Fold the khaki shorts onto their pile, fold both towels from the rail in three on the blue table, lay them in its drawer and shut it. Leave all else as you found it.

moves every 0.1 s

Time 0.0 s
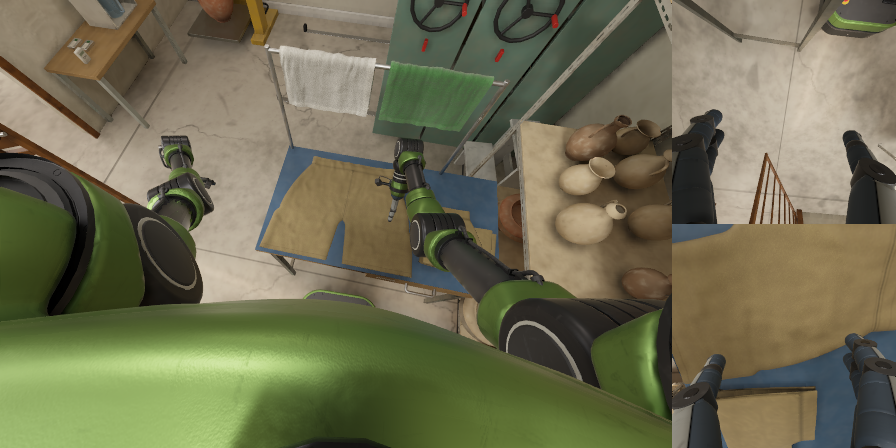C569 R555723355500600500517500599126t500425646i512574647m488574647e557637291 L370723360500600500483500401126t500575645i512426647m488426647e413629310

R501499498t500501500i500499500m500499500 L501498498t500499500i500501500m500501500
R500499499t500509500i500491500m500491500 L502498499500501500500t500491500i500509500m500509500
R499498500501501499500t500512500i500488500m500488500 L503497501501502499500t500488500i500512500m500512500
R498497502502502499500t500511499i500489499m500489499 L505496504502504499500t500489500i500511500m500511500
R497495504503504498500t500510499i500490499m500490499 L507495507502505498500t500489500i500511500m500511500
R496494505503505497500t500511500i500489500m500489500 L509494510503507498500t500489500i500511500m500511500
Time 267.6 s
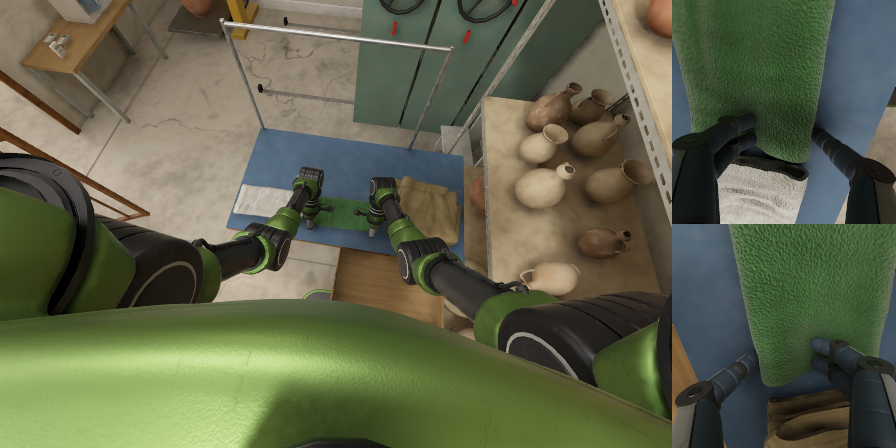C569 R537747340502600509517491598050t500468645i512535646m488535646e550645279 L477747350502600509483509402058t500539645i512463646m488463646e457648290

R501504499501500500500t500519495i500482497m500482497 L500505501501500500500t500477495i500518498m500517498
R501504499t500511498i500486498m500486499 L500505501t500474493i500521496m500521496
R501504499t500503501i500491500m500492501 L499504499i500519497m500519497
R501503499t500498502m500497501 L499504499t500493499i500512499m500512499
R501503499t500495502i500499501m500500501 L499503499t500501503i500505501m500505501
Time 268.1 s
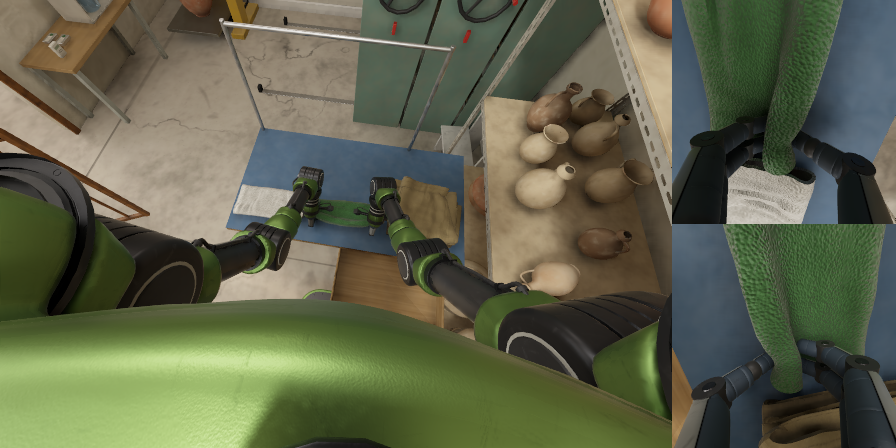C569 R538747341502599511517489598021t500483642i512521644m488520644e549645279 L477747351502599511483511402014t500513639i512482643m488482643e457648290

R501504500t500493503i500502502m500503502 L500503500t500503503i500502501m500503501
R501504501t500492502i500504502m500505502 L500504500t500504503i500500502m500500502
R501504502t500496502 L500504501t500506503i500497503m500497503
R501504502t500502500i500502502m500502502 L500504502t500507503i500494503m500494503
R501504503t500508498i500498501m500499501 L500504502t500504502i500495503m500495503
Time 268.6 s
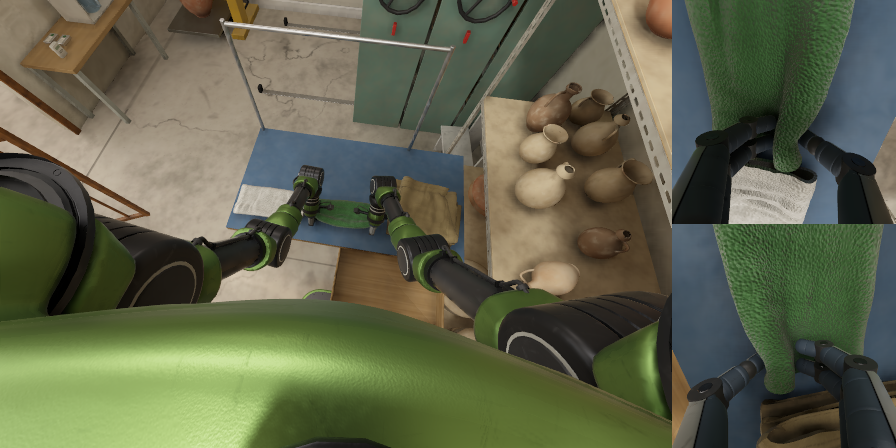C569 R538747342502599511517489598027t500476645i512520645m488519644e549644282 L477747353502599510483511402020t500521645i512484644m488483644e457647292

R502504504t500516495i500492499m500493499 L500505503t500498500i500497502m500497502
R502504503t500522491i500487496m500487497 L500505504t500492498i500500501m500500501
R501504502t500520492i500487496m500487497 L500505504500500500500t500486495i500505500m500504500
R501504501i500487496m500488497 L500504504t500480492i500509498m500509498
R501504502t500515493m500488496 L500504503t500478490i500511497m500511497
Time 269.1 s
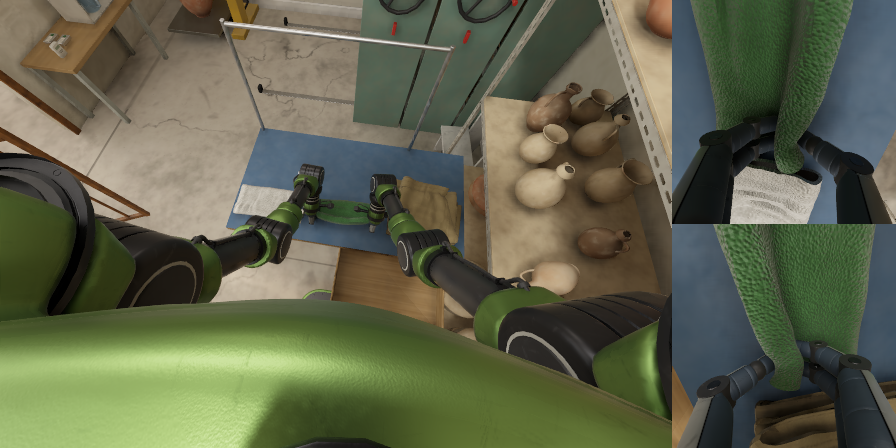C569 R538747344502599511517489598009t500488641i512515643m488514643e549642284 L478747354502599511483511402012t500516644i512488643m488488643e458646294

R501504502t500515493i500487496m500488496 L500504503i500511497m500511497
R502504502 L500504503t500480491i500512496m500511497
hold
R502505500 L500505501i500512496m500511497
hold
